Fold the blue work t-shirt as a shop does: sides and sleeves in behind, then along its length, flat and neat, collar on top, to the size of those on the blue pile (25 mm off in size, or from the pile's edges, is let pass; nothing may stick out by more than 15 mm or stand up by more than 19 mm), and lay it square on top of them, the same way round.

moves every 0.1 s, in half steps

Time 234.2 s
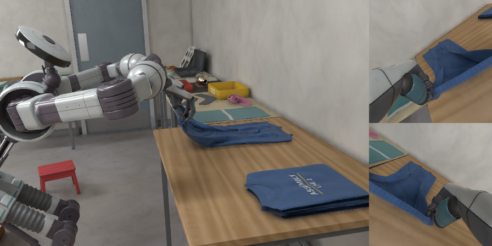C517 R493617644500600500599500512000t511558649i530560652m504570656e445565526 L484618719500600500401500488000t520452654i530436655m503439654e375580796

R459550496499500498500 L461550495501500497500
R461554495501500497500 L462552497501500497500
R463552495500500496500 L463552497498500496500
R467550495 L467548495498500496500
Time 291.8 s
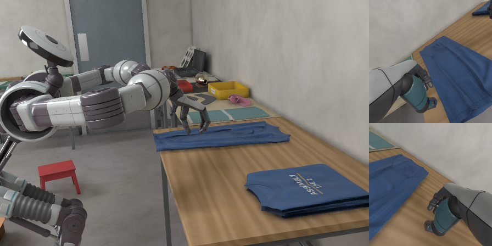C517 R508624622501600500599499512031t521532653i530583655m506583654e439568510 L473626714500600500401500488031t521467653i530417654m506416654e375585801

B551500500
B558500500
B562500500
B565500500
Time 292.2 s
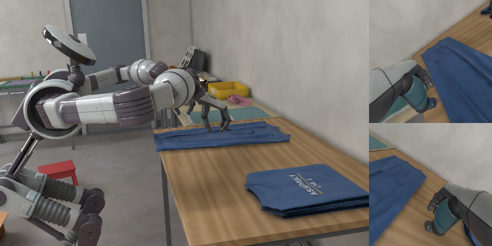C517 R533624627500600500599500512031t521532653i530583655m506583654e463568515 L498627719500600500401500488031t521467653i530417654m506416654e398585806

B565500500
B562500500
B557500500
B549500500
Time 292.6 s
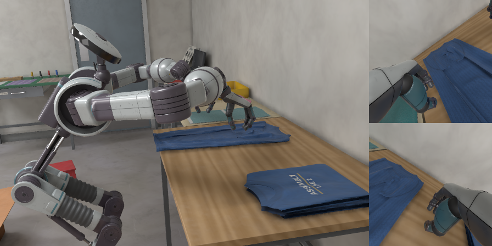C517 R560625632500600500599500512031t521532653i530583655m506583654e489568520 L525627725499600500401499488031t521467653i530417654m506416654e425585811

B540500501
B529500501
B516500500
hold
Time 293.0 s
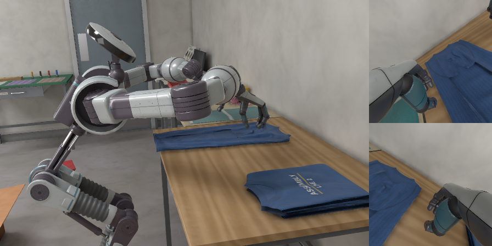C517 R573625635500600500599500512031t521532653i530583655m506583654e503568523 L538628728499600500401499488031t521467653i530417654m506416654e438585814

hold
hold
hold
hold
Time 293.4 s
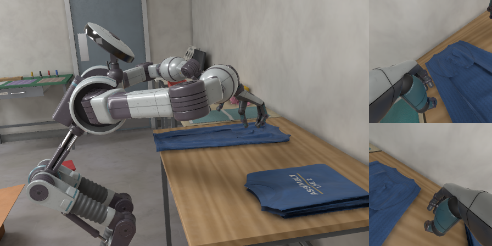C517 R572624635500600500599500512031t521532653i530583655m506583654e502568523 L536627727500600500401500488031t521467653i530417654m506416654e437585814

hold
hold
hold
hold
